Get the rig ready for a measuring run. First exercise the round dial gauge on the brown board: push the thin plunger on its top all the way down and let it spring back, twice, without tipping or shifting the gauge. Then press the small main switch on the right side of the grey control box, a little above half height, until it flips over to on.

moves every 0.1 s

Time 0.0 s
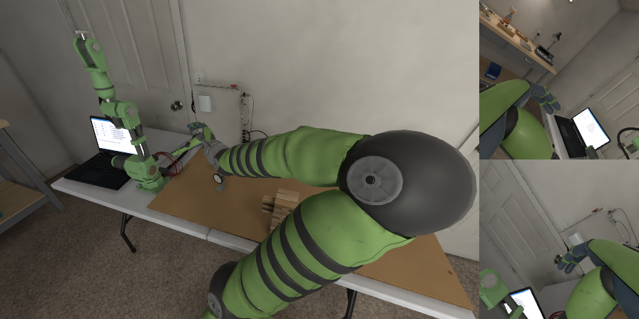C537 R449589395413534535528476593118t515472641i523610644m506610644e541534284 L333577258536525590593501462118t515527641i523390644m506390644e418537160

R501499500 L501499500
Rt508505502i500504499m500501500
Rt539529504i501518494m500510500
Rt568568490i502530487m499534495
Rt564602465i503543473m498543490
Rt518614445m498547478
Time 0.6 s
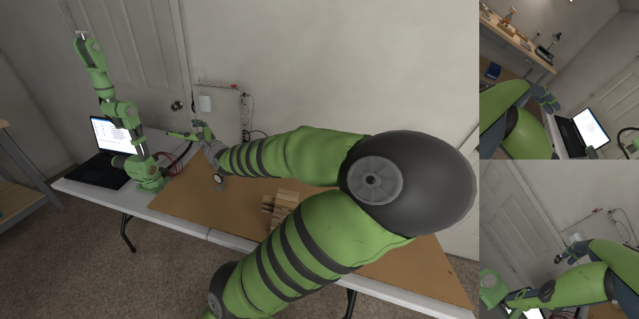C537 R449589395413534535528476593092t585535632i525642630m505643640e541534284 L333577258536525590593501462118t515527641i523390644m506390644e418537160

Rt480585453m499528482
Rt476541477i501507493m500512489
Rt486511496i498498503m500499500
Rt496490509i491470523m499472517
Rt489472515i487428537m499404519
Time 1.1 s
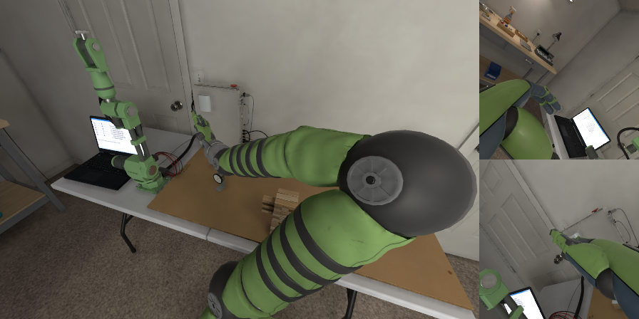C537 R449589395413534535528476593031t570617588i525658617m504667624e541534284 L333577258536525590593501462118t515527641i523390644m506390644e418537160

Rt475455512i491399525m502373472
Rt460445498i497420507m503404443
Rt466457494i501456497m503460447
Rt480477492i501484496m501494480
Rt493492496i501491497m500499496
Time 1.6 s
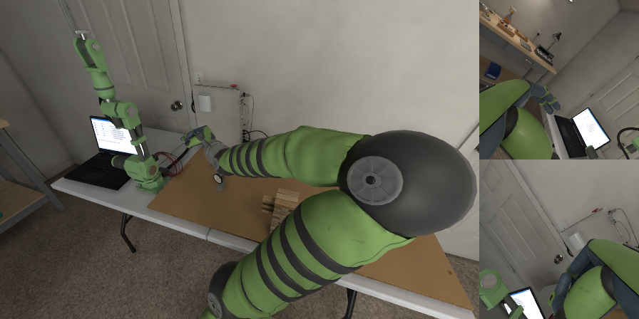C537 R449589395413534535528476593000t528554595i515550647m506534589e541534284 L333577258536525590593501462118t515527641i523390644m506390644e418537160

Rt496495497i501493497m500499497
R503501503499501499500m500499497
R507504508498504496500m500499497
R512508515496507493500m500499497
R517511521495510491500m500500497
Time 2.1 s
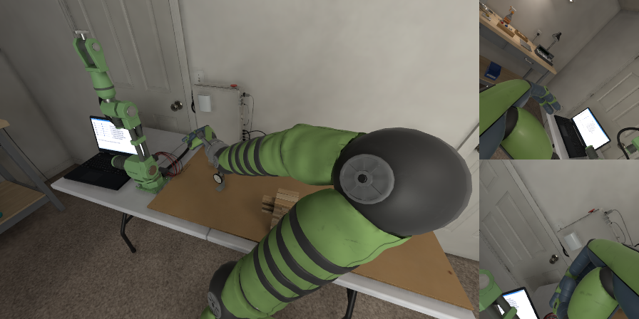C537 R451590397415538537530477593000t522547592i516541644m506533584e538533284 L333577258536525590593501462118t515527641i523390644m506390644e418537160

R521516525494513490500
R524520526494516489500
R525523524495518489500
R525525522495520490500
R525528520496521491500
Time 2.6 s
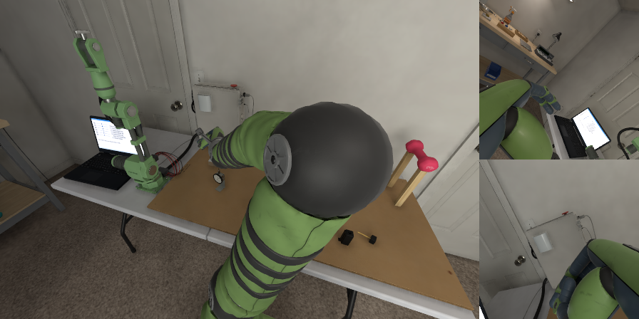C537 R462600409433554551548479585000t522547592i516541644m506533582e518527285 L333577258536525590593501462118t515527641i523390644m506390644e418537160

R525530517496521491500
R525532514497521492500
R525532511498521493500 L501499499
R525533509499522494500
R525534507499522494500e481502539
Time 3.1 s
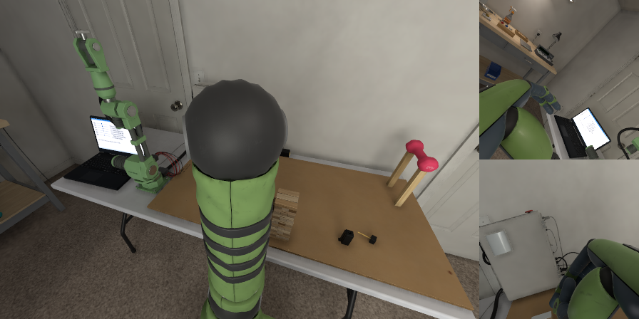C537 R474614417459563566570475567000t522547592i516541644m506533582e499525294 L333577258536525590593501462118t515527641i523390644m506390644e418537159

R523533505500521494500e491504543
R521531503500519495500
R517525502500516496500
R513519501500512497500
R508511500500508498500
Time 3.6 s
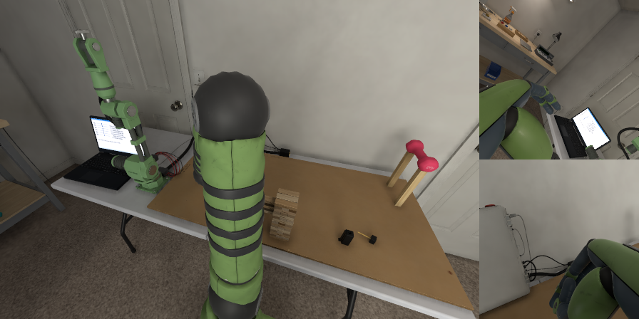C537 R484627419483565574584470546000t522547592i516541644m506533582e498527312 L333577258536525590593501462118t515527641i523390644m506390644e418537159

hold
hold
hold
hold
R501500500
R501499500
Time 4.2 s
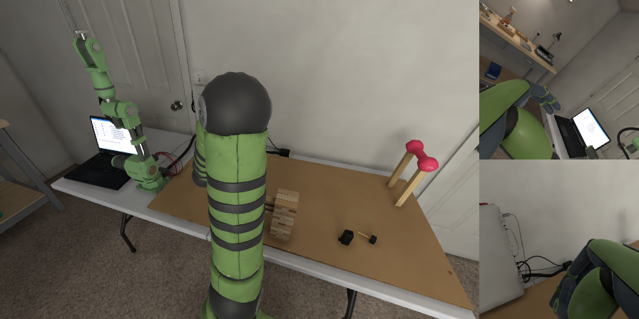C537 R485629419486565575585469543000t522547592i516541644m506533582e499528315 L333577258536525590593501462118t515527641i523390644m506390644e418537159

hold
R501498499
hold
hold
hold
R493500502
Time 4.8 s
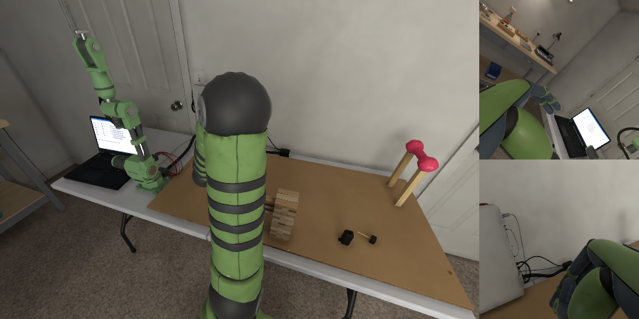C537 R485629419486565575585469543000t522547592i516541644m506533582e499528315 L333577258536525590593501462118t515527641i523390644m506390644e418537159

R485501505501500500500
R479505508
R479509508
R483513506
R489515504
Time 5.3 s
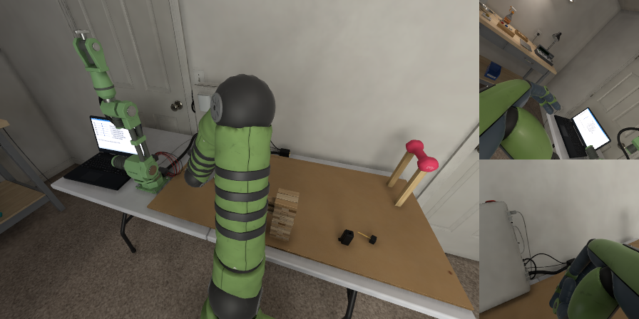C537 R477632421486565575585469543000t522547592i516541644m506533582e503531325 L333577258536525590593501462118t515527641i523390644m506390644e418537159

R496516502
R499517500
R501517499
R501517499
R501516499
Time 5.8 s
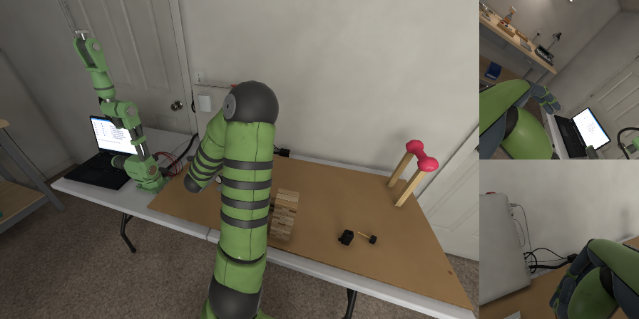C537 R476639422486565575585469543000t522547592i516541644m506533582e507537337 L333577258536525590593501462118t515527641i523390644m506390644e418537159

R501515499i499500500
R501511500
R501508500
hold
Ri500501500
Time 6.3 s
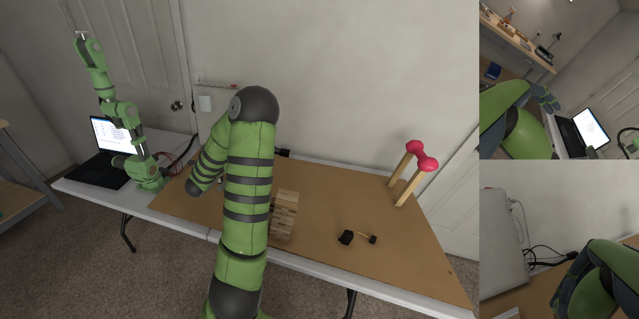C537 R476643422486564575585468542000t522547592i515541644m506533582e508540343 L333577258536525590593501462118t515527641i523390644m506390644e418537159

R500498499
R500493499
R501485499i499501500
R501479499
R501478499
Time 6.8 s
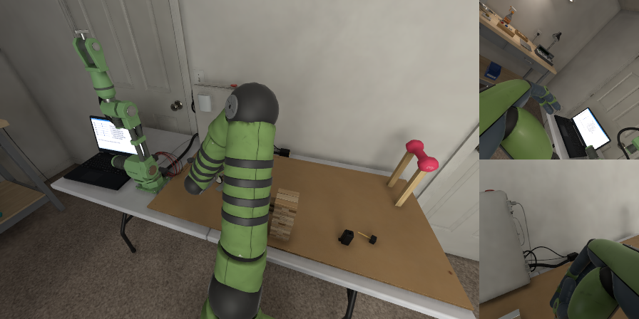C537 R476640422486564575585469543000t522547592i515541643m506533582e507537337 L333577258536525590593501462118t515527641i523390644m506390644e418537159

R500481499
R501488499
hold
R501503499
R501510500
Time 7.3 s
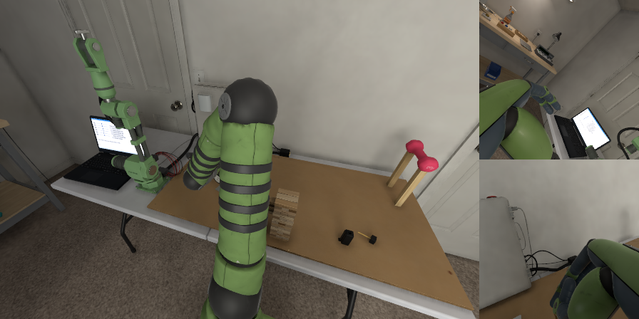C537 R476635422486565575585469543000t522547592i515541643m506533582e505534331 L333577258536525590593501462118t515527641i523390644m506390644e418537159

R501515500i500500501
R501516500
R500516499e510514524
R500514499
R501511500i500500499
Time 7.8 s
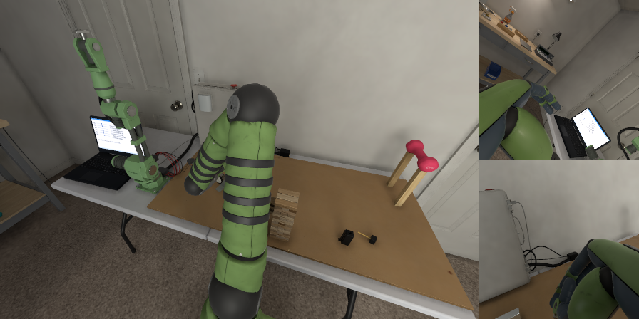C537 R476642422486565575585469543000t522547592i515542644m506533582e508539340 L333577258536525590593501462118t515527641i523390644m506390644e418537159

R501508500
hold
hold
hold
R501498500
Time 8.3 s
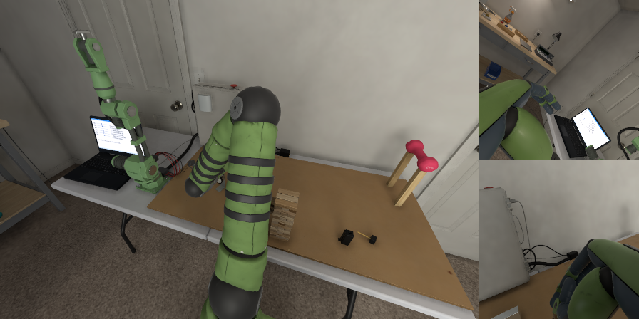C537 R476643422486564575585468543000t522547592i515542643m506533582e509541343 L333577258536525590593501462118t515527641i523390644m506390644e418537160

R501494499
R501488499
R501482499
R501479499i500500501
R501478500
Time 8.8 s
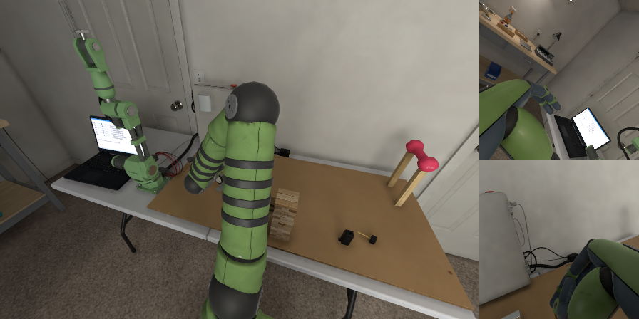C537 R476638422486564575585469543000t522547592i515541644m506533582e507536336 L333577258536525590593501462118t515527641i523390644m506390644e418537159

R504478504
R508478510500500501500i499500500
R516479520501499502500i500500499
R523481529
R531484539502499503500
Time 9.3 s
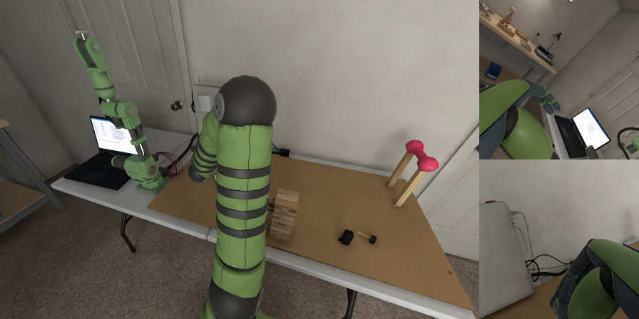C537 R480629428484564575585470543000t522547592i515541643m506533582e503531326 L333577258536525590593501462118t515527641i523390644m506390644e418537159

R534487545502499504500
R536490549502499504500
R536492551502499504500
R535495552501499504500
R535496552502498505500
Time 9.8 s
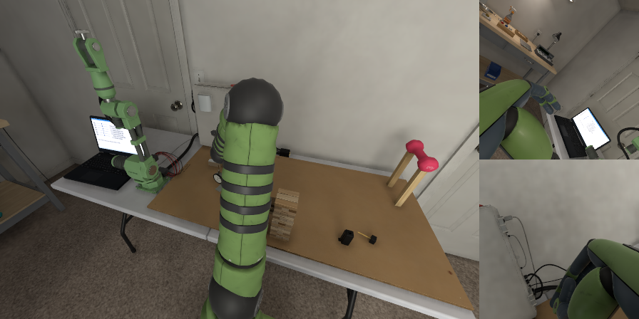C537 R495625450480561576586474544000t522547592i516541643m506533582e508534332 L333577258536525590593501462118t515527641i523390644m506390644e418537159

R533497552502498505500
R532498553502498505500e524520530
R531499554502499505500e526524532
R530499555502499505500e527527532
R527500556502498506500e525529533
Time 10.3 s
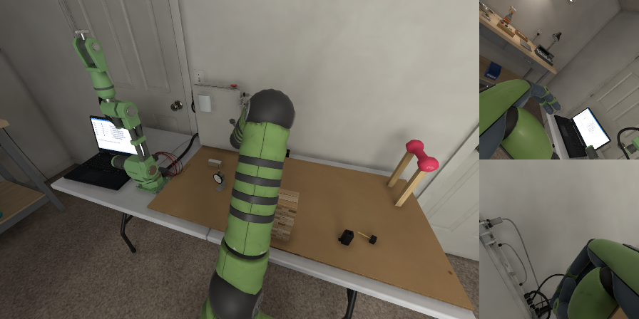C537 R508625474473558577587480546000t522547592i516541643m506533582e517543344 L333577258536525590593501462118t515527641i523390644m506390644e418537159

R524500556502498506500e524532534
R519501553502498506500
R513501548502498505500
R506501538501498504500
R501500527501499503500
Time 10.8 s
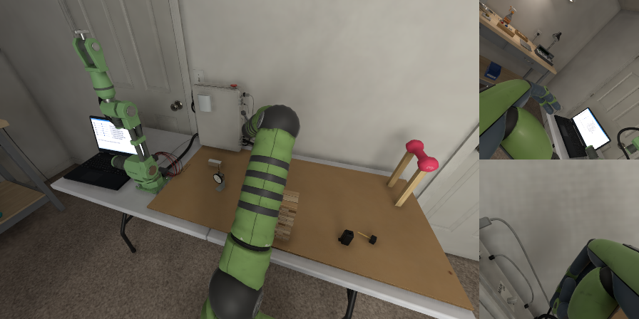C537 R515625495467555577586485548000t522547592i516541643m506533582e525557358 L333577258536525590593501462118t515527641i523390644m506390644e418537159

R499499515
hold
hold
hold
hold
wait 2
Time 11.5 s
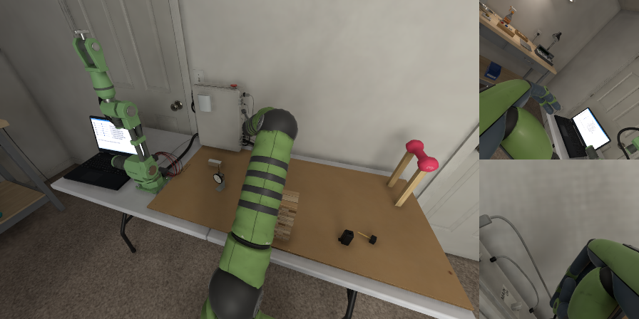C537 R514626501465554577587487548000t522547592i515541643m506533582e525559361 L333577258536525590593501462118t515527641i523390644m506390644e418537159

R500498498
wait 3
R498499504
R494500509
R489502514
R487501516
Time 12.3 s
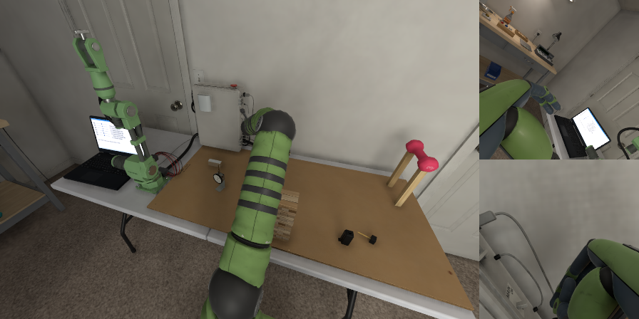C537 R512626504465554577586487548000t522547592i515541643m506533582e524562363 L333577258536525590593501462118t515527641i523390644m506390644e418537159

R486500514
R487499510
R489498506
R491498504
R494496502
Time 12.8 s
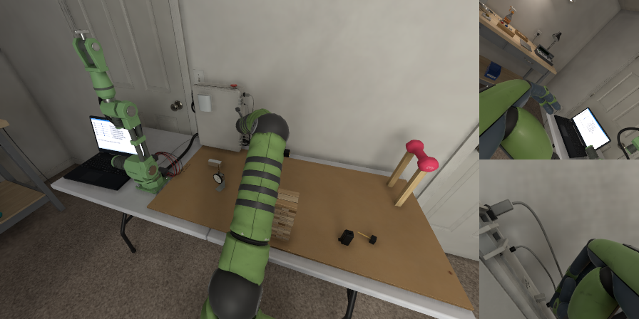C537 R507627509465554577586487548000t522547592i516541643m506533582e522565367 L333577258536525590593501462118t515527641i523390644m506390644e418537159

R497493500
R499490499
R500488499e502498498
R500488499
R501489499
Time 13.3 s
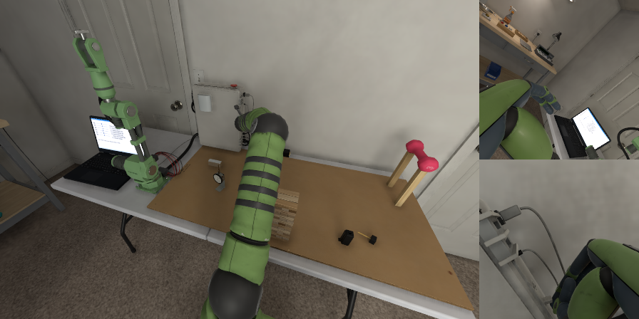C537 R506624509465554577586487548000t522547592i515542643m506533582e522565366 L333577258536525590593501462118t515527641i523390644m506390644e418537159

R500489499
R500489499i500499500
hold
hold
hold
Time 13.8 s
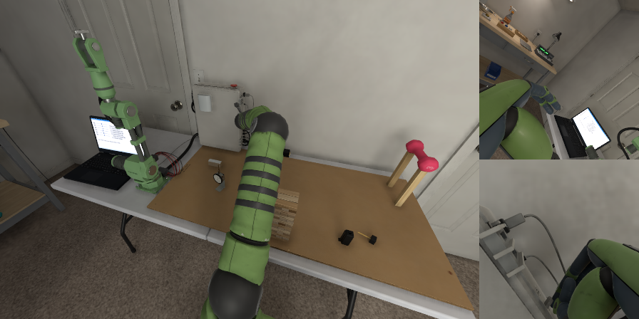C537 R506621509465554577587487548000t522547592i515541644m506533582e521564366 L333577258536525590593501462118t515527641i523390644m506390644e418537159

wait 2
R506498493
R513498487
R520495477
R523492469
R523486461
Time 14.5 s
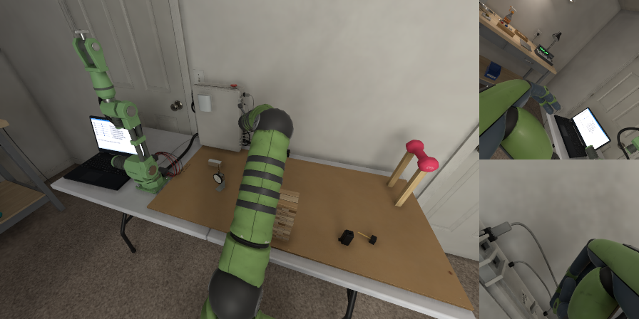C537 R511620503465553577587487548000t522547592i515541644m506533582e523558360 L333577258536525590593501462118t515527641i523390644m506390644e418537159

R520482456
R516478454
R512476454
R508476457
R506478462
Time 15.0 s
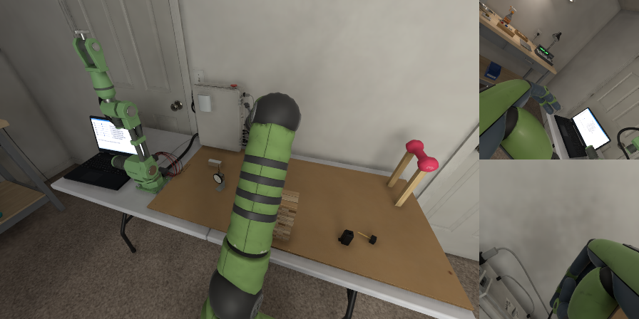C537 R518611484465553577587486548000t522547592i515541644m506533582e519543344 L333577258536525590593501462118t515527641i523390644m506390644e418537159

R504482470
R503487478
R502492487
hold
hold
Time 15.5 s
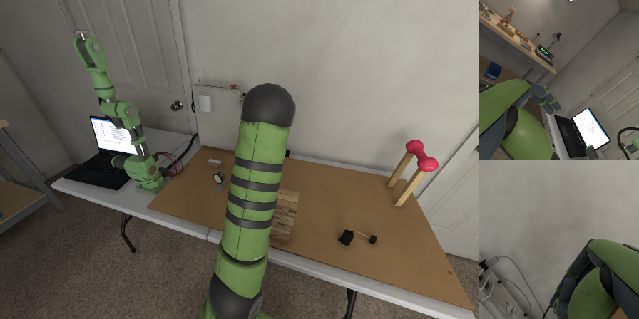C537 R519606475465554577587487548000t522547592i515541644m506533582e514537336 L333577258536525590593501462118t515527641i523390644m506390644e418537159

hold
Ri500501500
Rt500500510i499511503m500501505
Rt498488536i498532505m499505523
Rt495456551i504554503m498528550
Rt494432538i506554498m498562553
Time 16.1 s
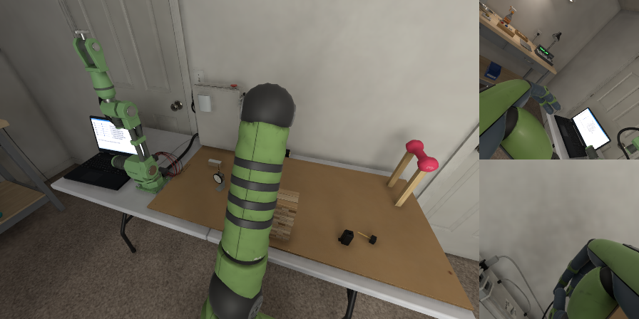C537 R519606475465554577586487548005t520535628i514572649m505539608e514537335 L333577258536525590593501462118t515527641i523390644m506390644e418537159

Rt496441515i505531497m499568536
Rt498465498i505518496m502547512
Rt499486496m502522501
hold
hold
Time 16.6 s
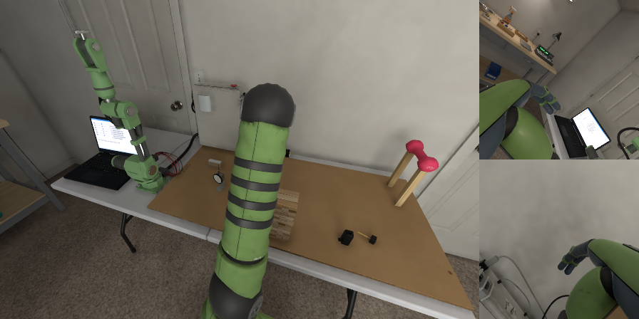C537 R519606475465554577586487548118t515473641i522610644m506609644e514537335 L333577258536525590593501462118t515527641i523390644m506390644e418537159

hold
hold
hold
hold
hold
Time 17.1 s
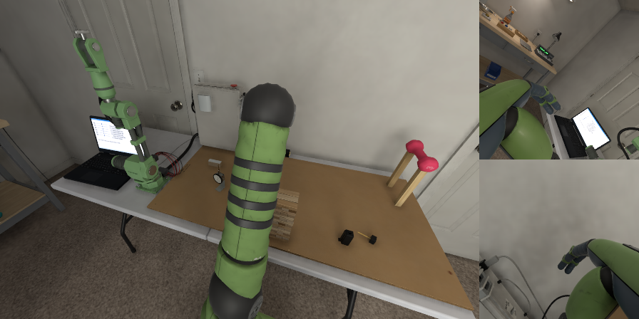C537 R519606475465554577586487548118t515472641i523610644m506610644e514537335 L333577258536525590593501462118t515527641i523390644m506390644e418537159

hold
hold
hold
hold
hold
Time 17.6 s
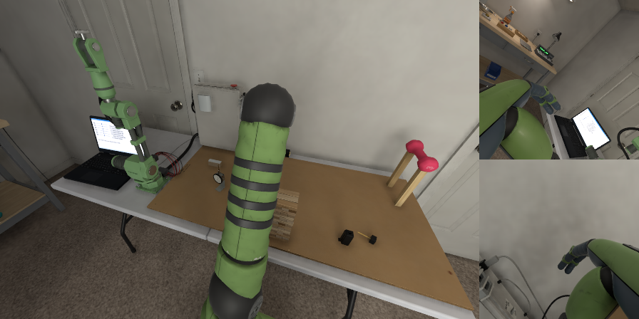C537 R519606475465554577586487548118t515472641i523610644m506610644e514537335 L333577258536525590593501462118t515527641i523390644m506390644e418537159

done
